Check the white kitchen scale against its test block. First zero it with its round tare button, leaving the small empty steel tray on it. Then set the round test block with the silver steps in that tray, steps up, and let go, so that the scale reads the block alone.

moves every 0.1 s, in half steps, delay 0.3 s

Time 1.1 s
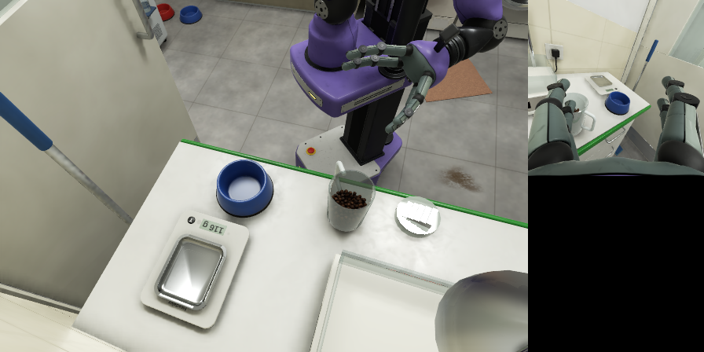C558 R538615361411507454454470584126t518426647i518574647m482574647r482426647e559551436

hold
Rt500508503i500496502m500496502r500504502
Rt500537510i500481507m500481507r500519507
Rt500569507i500458510m500458510r500542510
Rt500592489i500446508m500446508r500554508
Rt500579476i500450502m500450502r500550502
Rt500547478i500469499m500469499r500531499
Ri500491499m500489499r500511499
Rt499515489i500487498m500498499r500502499
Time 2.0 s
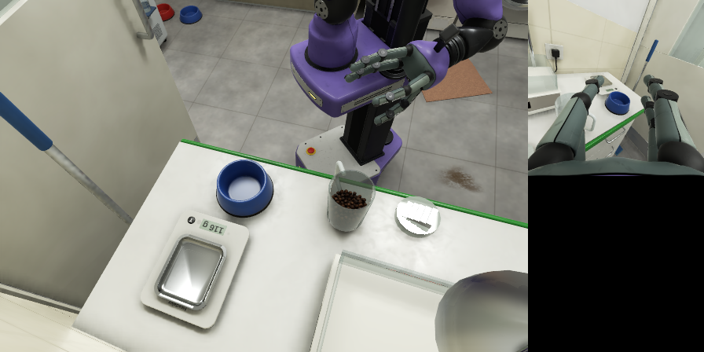C558 R538615361411507454454470584034t518491655i518541657m482541657r482459657e559551436

Rt495505495i500472489m500496492r500504492
Rt488488501i500475473m500493475r500507475
Rt484478503i500480458m500499458r500501458
Rt487477502i500486459m500503463r500497463
Rt494488500i500497473m500505474r500495474
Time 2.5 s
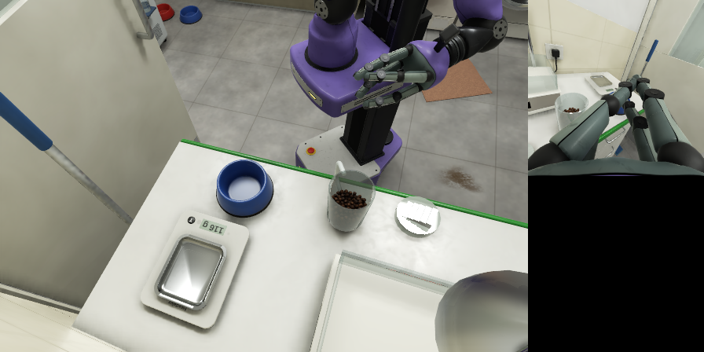C558 R538615361411507454454470584000t517522644i518530657m482510654r482490654e559551436

Rt497495499i500504489m500502491r500498491
Ri500502495m500503497r500497497
Rm500501498r500499498
R488502498500496498500t500501500i500500498m500501498r500499498
R471506494501490496500t500500501
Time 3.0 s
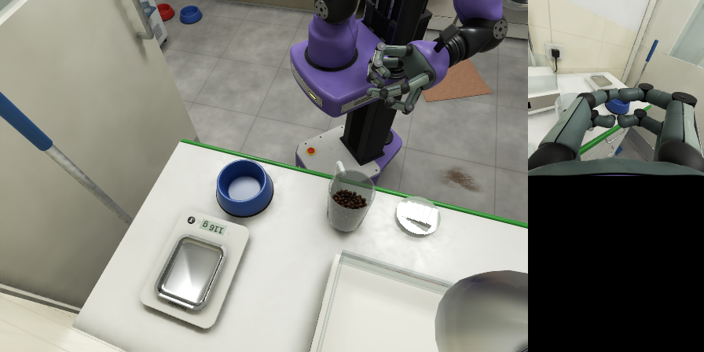C558 R538615361411507454454470584000t501499646i518512613m482510610r482490610e559551436

R443508487499482494500t500500501i500499499
R420512481500476490500t500501501
R404516478503472484500
R399518477505470483500
R397520476506470481500
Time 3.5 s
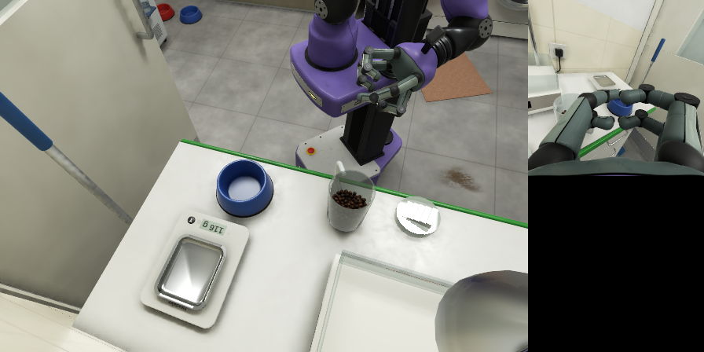C558 R532616359415509447447471580000t500499646i518512609m482511608r482489608e555549439

R397520476508470479500
R397522476512474478500
R395522476515476476500
R395524472519480475500
R399526475523484474500
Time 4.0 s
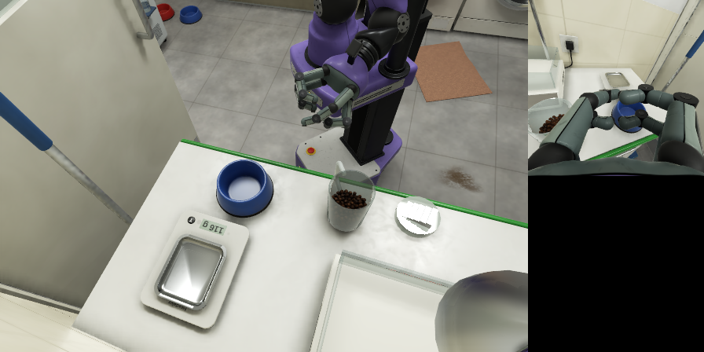C558 R505622352435524428424478562000t500500647i518511609m482511608r482489608e539544451

R416522480521490477500
R441516489515496485500
R461512492512498490500
R469510492510498492500
R469510492510498492500
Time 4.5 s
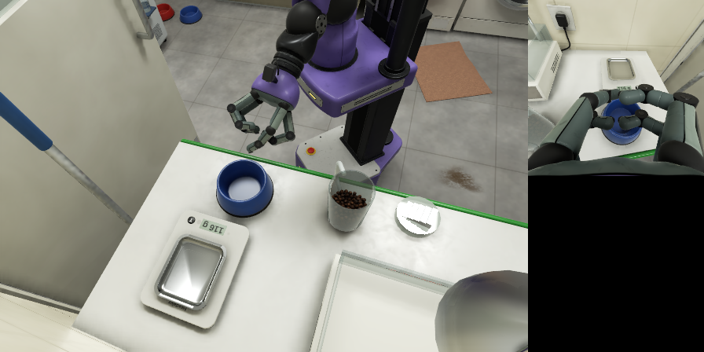C558 R479630345455550426412488545000t500500647i518511609m482511608r482489608e533544450

R461510491512500488500
R448518484519502483500
R437528480526504479500e473520440
R437530480529508477500e484528422
R447528480526508479500e492534415
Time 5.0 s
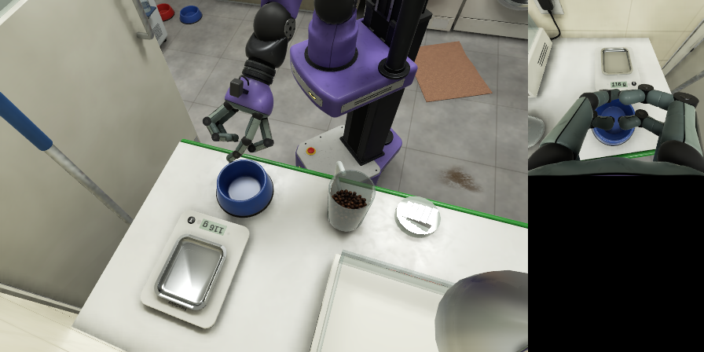C558 R469633343461562432410491543000t500500647i518511609m482511608r482489608e525546445

R448528484528512479500e495540411
R454528487528514479500e495548409
R461528489524514482500e491550417
R469524490519512485500e489548431
R479516494514510489500e491540449
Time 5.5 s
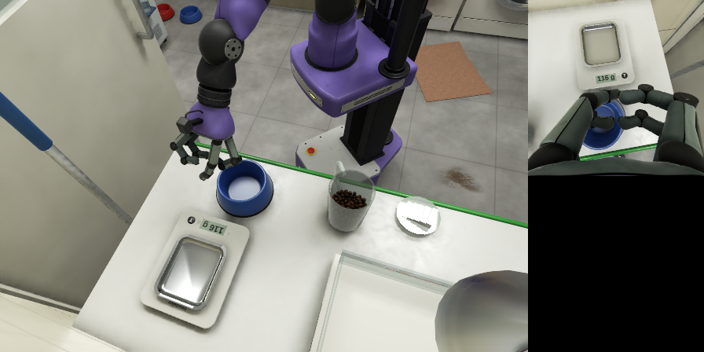C558 R454642338472584453412498548000t500500647i518511609m482511608r482489608e521554424

R489510496509506494500
R496504499505502497500
hold
hold
R496514491e501514482
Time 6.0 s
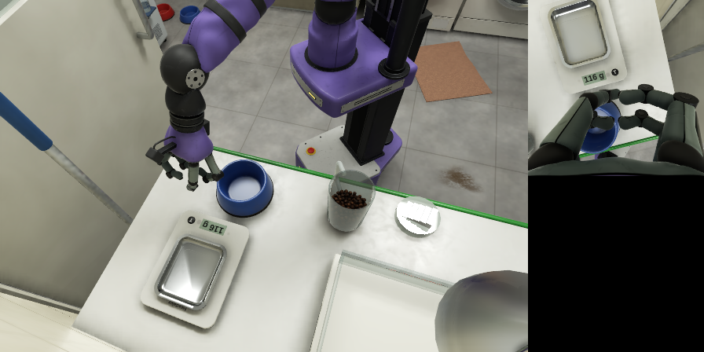C558 R447648336480593471418500557000t500500647i518511609m482511608r482489608e518565408

R490532480e500528467
R485552471
R481560470
R484562477
R491556484
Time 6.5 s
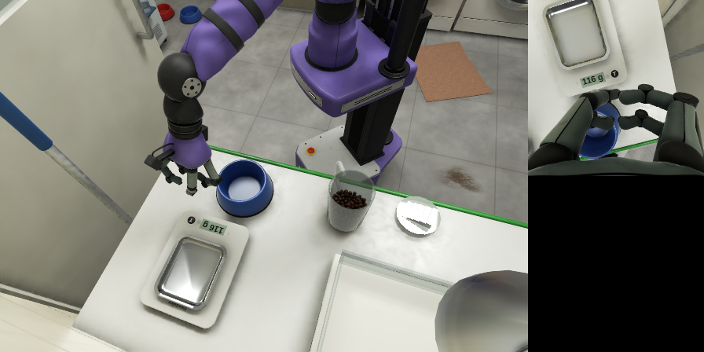C558 R446650335480594471418500557000t500500647i518511609m482511608r482489608e518569404

R495540493
R499524496
R500518500
R500514502
R500510502
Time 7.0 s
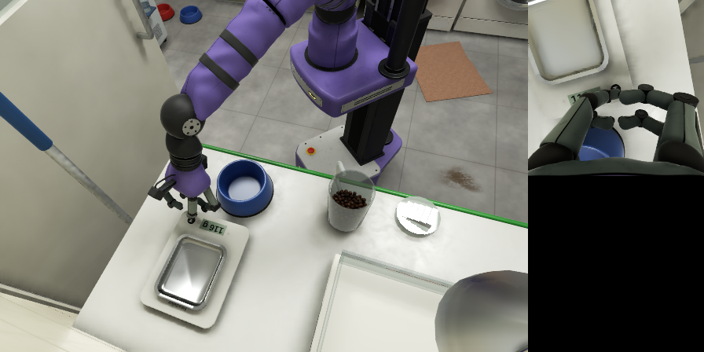C558 R442666329480594472418500557000t500500647i518511609m482511608r482489608e513578397

hold
R498510502
Rt500498501
R498506502
R502490502
R506468503
R514438501500498500500
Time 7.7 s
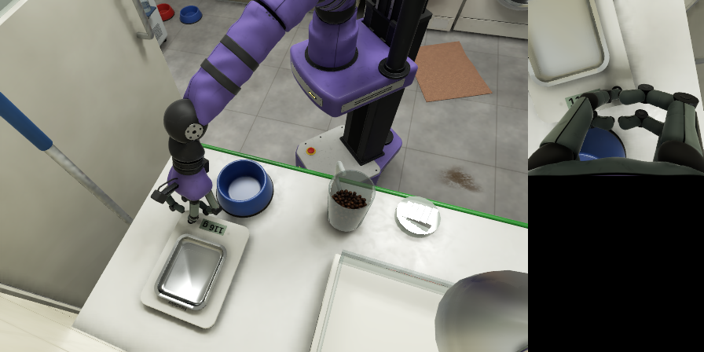C558 R442668328480594471418500557000t500501646i518511609m482511608r482489608e513578396

R524414501500494500500
R537406499498488502500t500501500e536462527
R547406499496484501500e543460529
R564414498496482499500
R575424500498482500500
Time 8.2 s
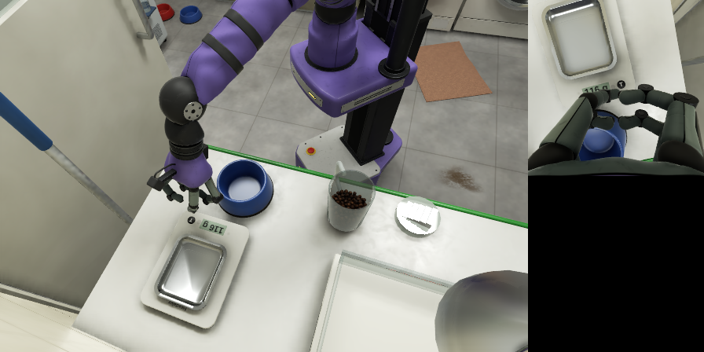C558 R446654329481594470416500554000t500499647i518511609m482511608r482489608e516573400

R587440500498482502500
R596454498498482502500
R600468497498482500500e552470538
R604480498496482499500e554476535
R608490498496482499500
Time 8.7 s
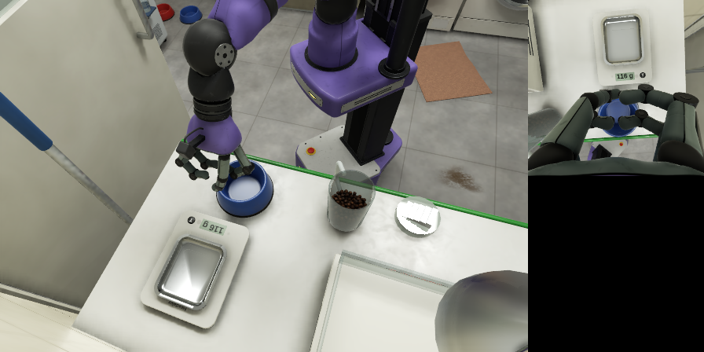C558 R466633328486592464408501539000t500500647i518511609m482511608r482489608e528561411

R606496500498482500500
R606500498498482502500e538484536
R609500496496482501500e543488531
R610500499496482499500e539490530
R606500500498482500500e537492528
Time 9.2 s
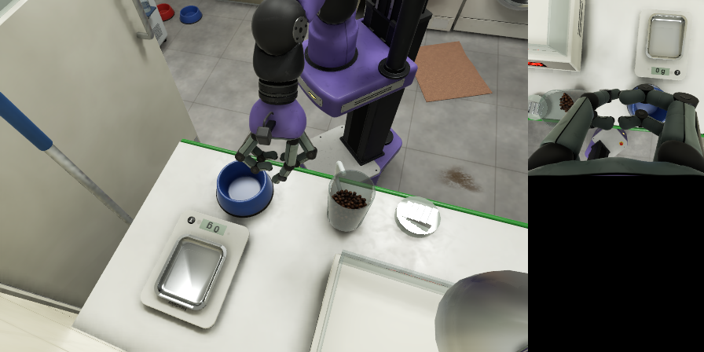C558 R495630328492591459403502523000t500500647i518511609m482511608r482489608e541554422

R606500498498482500500e534494525
R609500496496482499500e536496523
R606504498496482501500e539500520
R606510498496482501500e525500517
R604520498498482500500e510498512
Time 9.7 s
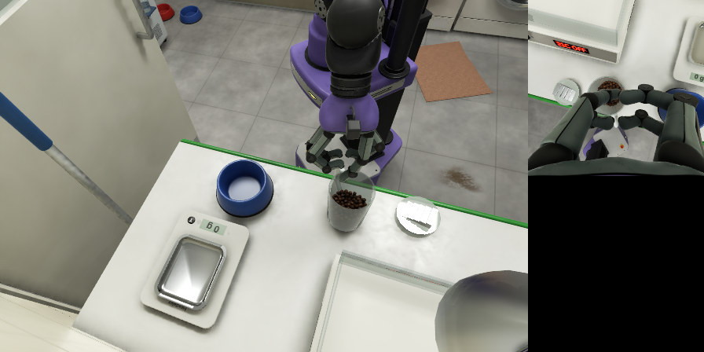C558 R522630327498590456400501507000t500500647i518511609m482511608r482489608e552551430

R600528499496482499500e505500505
R596542498496482501500e507502497
R588556498496482501500e509508485
R565568498498486500500e508512477
R547572499498490500500
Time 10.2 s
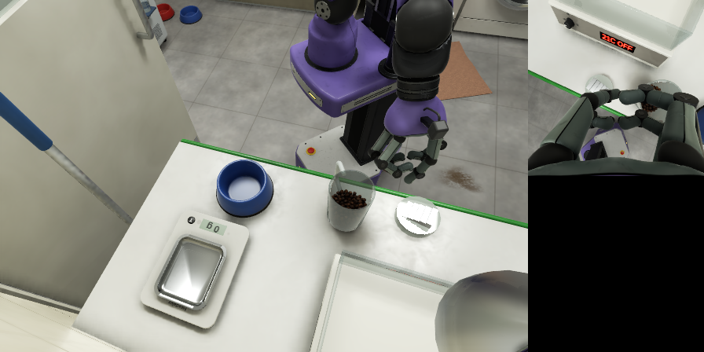C558 R554635326506588452401500488000t500500647i518511609m482511608r482489608e558551434

R526558501
R512540502
R504520501
hold
hold
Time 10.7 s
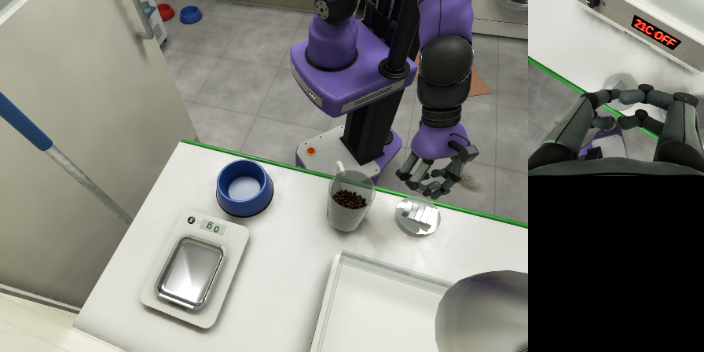C558 R568652326510587452402499479000t500500647i518511609m482511608r482489608e561554428

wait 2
Rt500499500
Rt502489504i500503511m500504511r500496511
Rt506467507i500520531m500520531r500480531
Rt511445504i500546538m500547538r500453538
Rt514444498i500556526m500556526r500444526
Rt510459494i500541510m500541510r500459510
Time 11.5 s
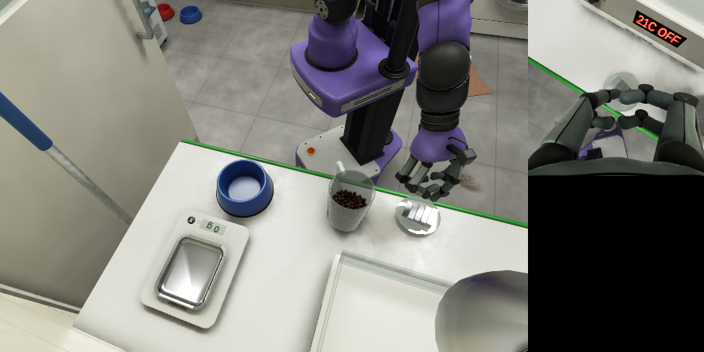C558 R568654326510587452402500479000t501498648i518512611m482511610r482489610e561555427

Rt506476493i500523499m500523499r500477499
Rt504489496
hold
R500502500t502504500i500498500m500498500r500502500
R497512493t501508500i500496500m500495500r500505500
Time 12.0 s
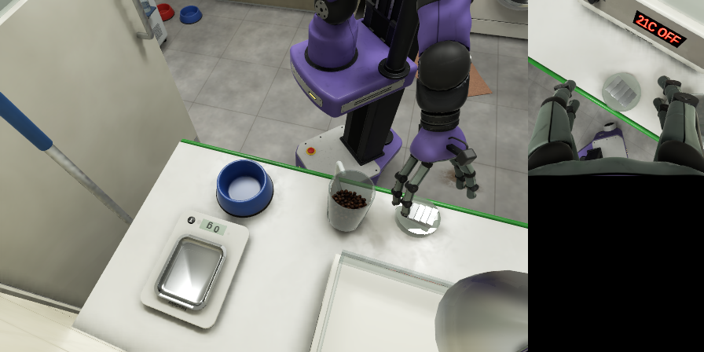C558 R569654326510587452402500479124t516431649i518570648m482570648r482430648e561555427

R495524485t500506500
R492540478t500504499i500497499m500496499r500504499
R492552478i500496500m500496500r500504500
R495550485t500502500i500496500r500503500
R497542493t500505502i500490502m500490502r500510502
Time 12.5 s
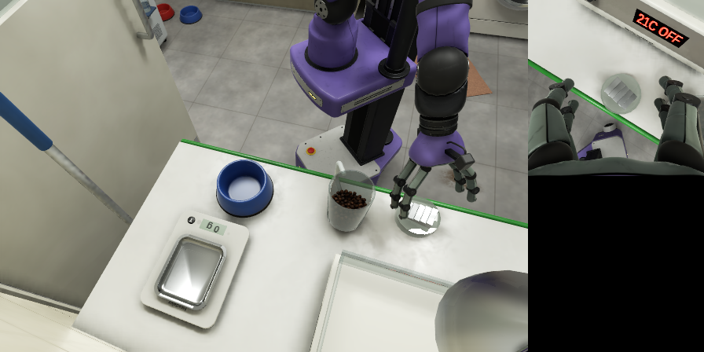C558 R568656324510587452402500479120t518433647i518569647m482568647r482432647e561556425

R498530498t500500501i500499500m500499500r500501500
R498520500t500504501i500493501m500493501r500507501
R502512500t500498499i500503499m500504499r500496499
R500504500i500503499
hold
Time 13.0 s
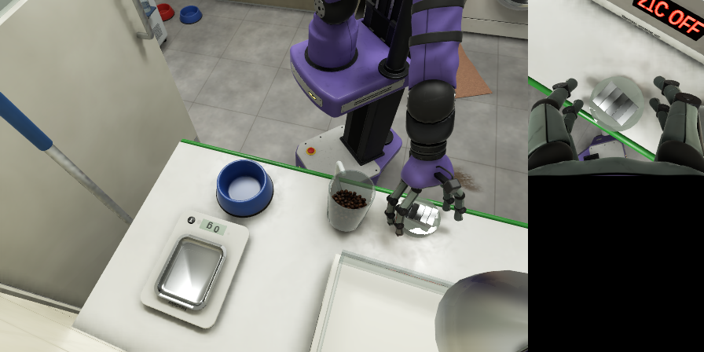C558 R567668321510587452402500479108t518437648i518561648m482561648r482439648e560561416

hold
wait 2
Rm500488502r500512502
Rm500482503r500518503
Rm500482502r500518502
Rm500485501r500515501
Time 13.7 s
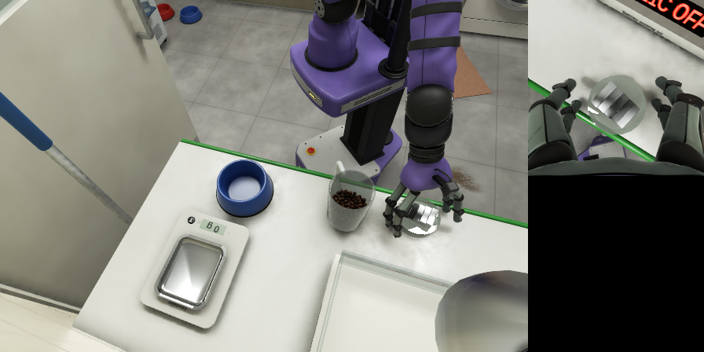C558 R567670321510587452402500479113t518435647i518564647m482564647r482436647e560562415

Rm500485500r500513500
Rm500482500r500517500
hold
Rm500483500
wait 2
R500480500
R500458500
R500432498
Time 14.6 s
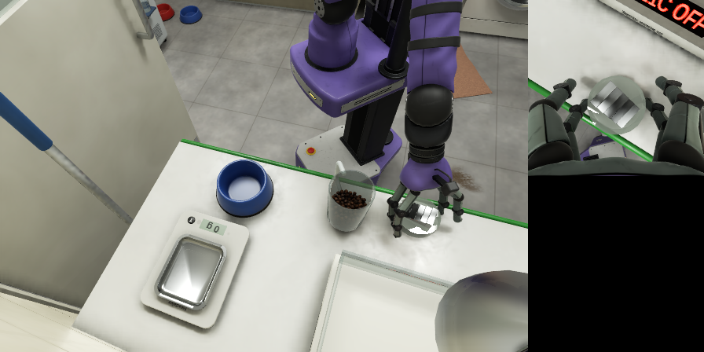C558 R567670321510587452402500479113t518435647i518564647m482550649r482450649e560562415

R498414498
R493402497e509478540
R487398495e505482536
R475398491e495484528
R461402491e488488520
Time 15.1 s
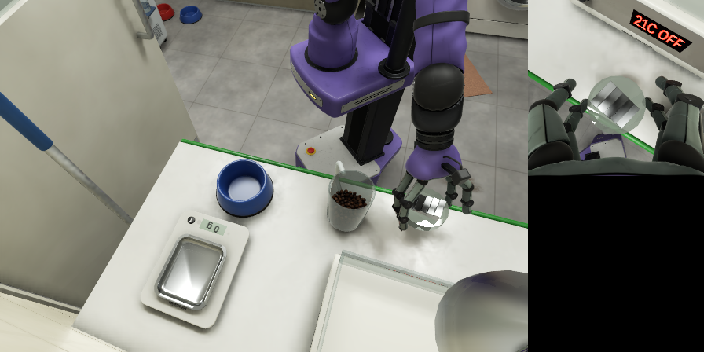C558 R567657320510587451402500479113t518435647i518564647m482550649r482450649e561558421

R445412488e480490510
R434424485
R417440484500506500500
R409454485500514500500
R405468484500526500500
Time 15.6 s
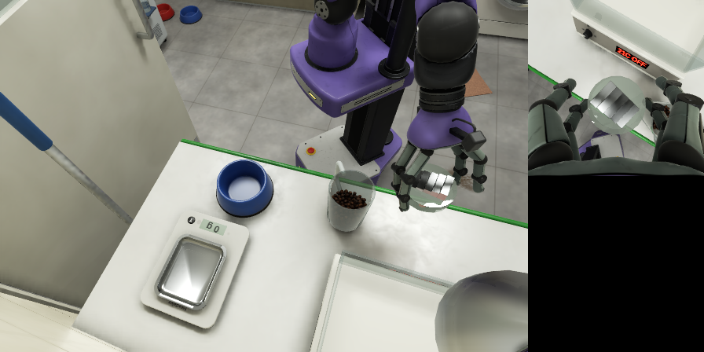C558 R558630318510587452402500479113t518435647i518564647m482550649r482450649e559554428

R402480481500534500500
R400490481500536500500e498516469
R397496482500536500500e508524461
R399498483500536500500e506528456
R399498483500536502500e496528455
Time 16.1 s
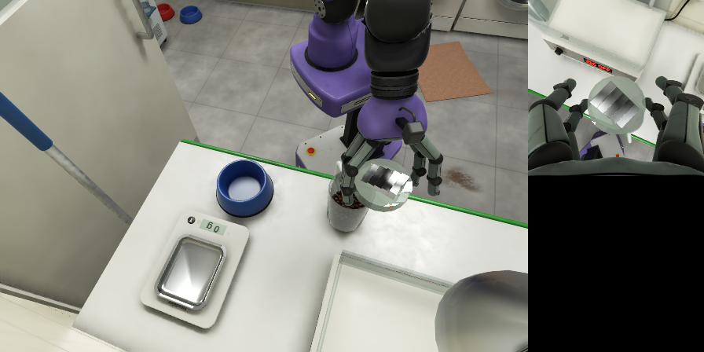C558 R533619313502587451400500497113t518435647i518565647m482550649r482450649e553554424

R399498483500536502500e487530453
R399498483500536500500e479532451
R399498483498536500500e473536448
R397500482500536502500
R399502483500536502500
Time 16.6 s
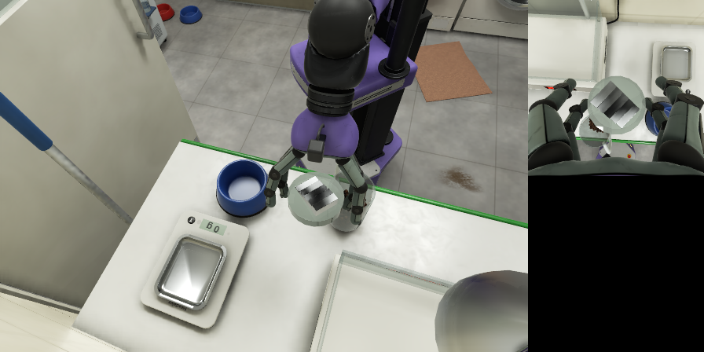C558 R505618308485587453405500530113t518435647i518565647m482550649r482450649e552562412

R399506483500536500500
R399516483498536500500
R401528483498536502500
R410540483500536502500
R417552484500536500500
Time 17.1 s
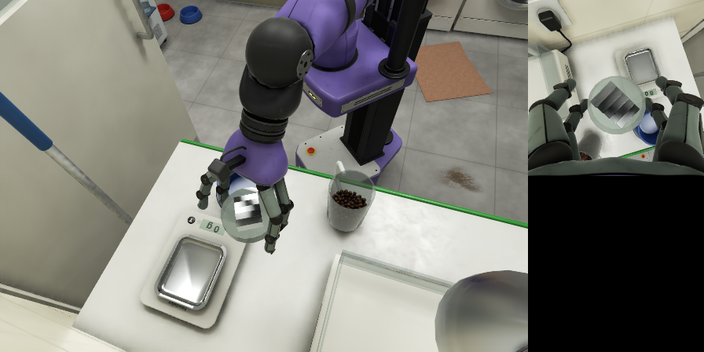C558 R476619304470587461421500561113t518435647i518565647m482550649r482450649e541574397

R427568486500534500500
R437578490500534500500
R451586491498532500500
R461590492498526500500
R474578495500514502500
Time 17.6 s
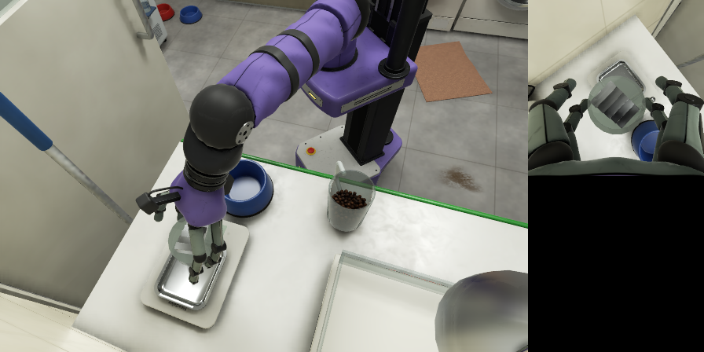C558 R452632299458587474446500584113t518435647i518565647m482550649r482450649e523593384

R484562497
R494544499
R496528499
R500512500
hold
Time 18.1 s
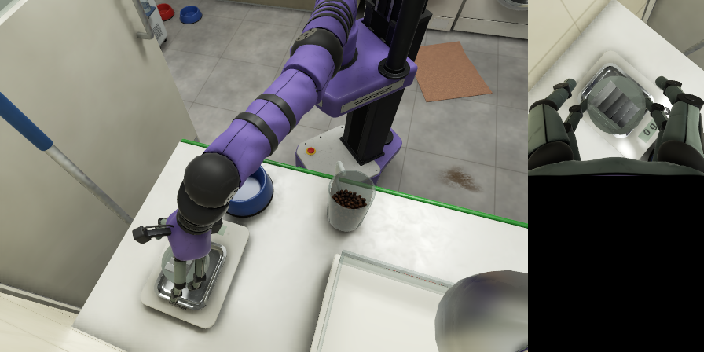C558 R442655298454587482463500593113t518435647i518565647m482550649r482450649e514609380

R502496500
hold
hold
R502510498
R505520495
